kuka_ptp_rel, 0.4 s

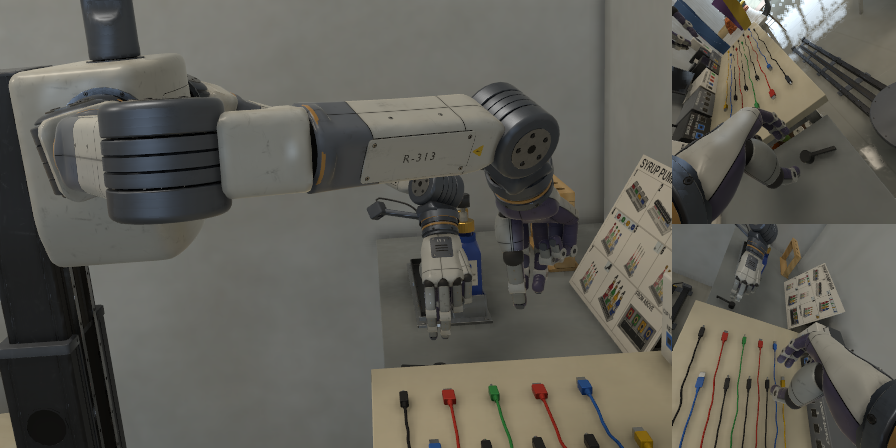R joints 101 63 -104 93 119 -57 -44, 561 -280 274, 0 -1 -100, 42 91 -1, 35, tips 14 21 124, 24 72 125, 6 72 125, -10 40 66, -22 39 60. L joints 64 38 -84 97 93 -53 -42, 485 56 99, 0 0 -100, 2 100 0, 53, tips 15 -13 124, 24 -81 125, 6 -81 126, -10 -40 66, -21 -39 60. Torso joints 721. Base. Camera 402 -1110 587, -5 96 -26, 100 3 -9

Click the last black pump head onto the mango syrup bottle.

R: PTP_REL {A1 -0.05, A2 0.00, A3 -0.01, A4 -0.01, A5 0.00, A6 0.04, A7 -0.04}
L: PTP_REL {A1 -2.76, A2 -1.53, A3 -0.81, A4 -3.94, A5 0.64, A6 1.71, A7 -5.31}
L: GRIP(53.0)
